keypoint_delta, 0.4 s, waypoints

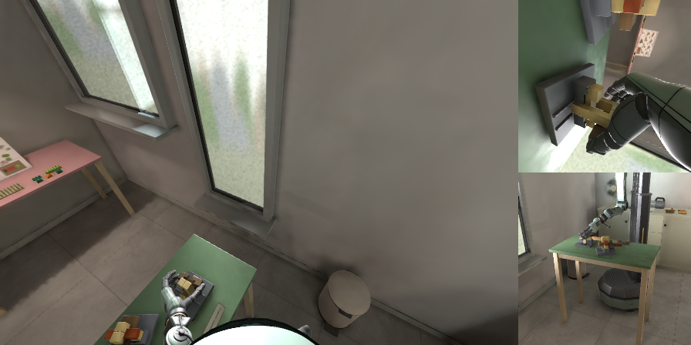R -281 836 292, 27 52 81, -96 12 25, 99, tips 20 2 150, 29 122 149, 5 118 150, -17 129 142. Base. Head -4 40. Camera 1683, 0 64 77, 100 0 0

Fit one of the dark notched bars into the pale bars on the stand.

R498501498492499500522495499t499510501i500501499m501491500r500499501 B500500500 E500501
